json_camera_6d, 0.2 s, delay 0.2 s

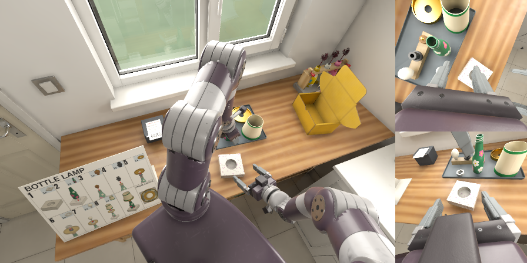R 204 178 815, -45 -37 81, 86 -42 29, 94. L 155 20 868, 32 34 88, 47 75 -46, 54. Base. Head 50 56. Camera 897, 0 -56 -83
{"right": {"position": [0.204, 0.178, 0.815], "rotation": [-0.235, -0.829, -0.507, 0.862, -0.419, 0.286], "gripper": 0.094}, "left": {"position": [0.155, 0.020, 0.868], "rotation": [0.821, -0.567, -0.075, 0.474, 0.748, -0.464], "gripper": 0.054}, "base": [0.000, 0.000, 0.000], "head": [0.871, 0.976]}

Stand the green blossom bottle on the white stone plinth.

{"right": {"position": [0.199, 0.170, 0.834], "rotation": [-0.237, -0.830, -0.505, 0.863, -0.419, 0.283], "gripper": 0.094}, "left": {"position": [0.149, -0.050, 0.885], "rotation": [0.724, -0.688, -0.050, 0.604, 0.667, -0.437], "gripper": 0.054}, "base": [0.000, 0.000, 0.001], "head": [0.870, 0.976]}
